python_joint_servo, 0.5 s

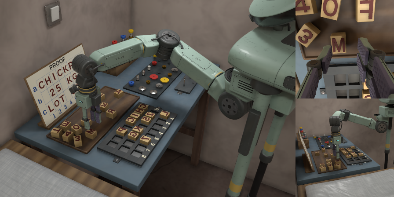R joints 4 109 -91 88 -71 91 72, 638 365 75, -1 0 -100, 21 -98 0, 40. Torso joints 574. Base. Camera -145 913 852, 54 -61 -58, -74 -68 2
arm.servo_j([0.068, 1.899, -1.580, 1.532, -1.234, 1.580, 1.255])
arm.gripper.move(0.040)
torso.move(0.574)
base.move(0.000, 0.000, 0.000)

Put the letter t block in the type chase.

arm.servo_j([-0.208, 1.889, -1.734, 1.048, -1.213, 1.593, 1.880])
